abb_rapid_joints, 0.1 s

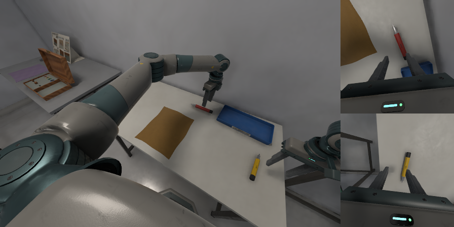R joints 118 54 -136 129 -91 63 -101, 463 -310 960, -1 -1 -100, 18 98 -1, 60. L joints 87 14 -93 66 -91 86 -56, 728 71 957, -1 0 -100, 95 -31 -1, 60. Torso joints 755. Base. Head 27 49. Camera 126 35 1477, 58 30 -75, 46 -89 0
T_ROB_R: MoveAbsJ [118.0,54.0,-135.9,128.8,-91.1,63.2,-101.0], vmax, fine, tool0;
T_ROB_R: g_MoveTo 60.1;
T_ROB_L: MoveAbsJ [86.9,14.4,-92.8,66.1,-91.0,85.8,-56.4], vmax, fine, tool0;
T_ROB_L: g_MoveTo 59.9;
Set_torso [754.9];
Set_base [0.0,0.0,0.0];
Set_head [27.2,48.8];

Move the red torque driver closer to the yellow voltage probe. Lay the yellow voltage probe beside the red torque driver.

T_ROB_R: MoveAbsJ [109.5,48.5,-132.5,126.4,-96.2,60.0,-93.0], vmax, fine, tool0;
T_ROB_L: MoveAbsJ [84.0,12.9,-93.4,57.9,-92.6,82.8,-49.5], vmax, fine, tool0;
Set_torso [755.9];
Set_base [0.0,0.1,0.0];
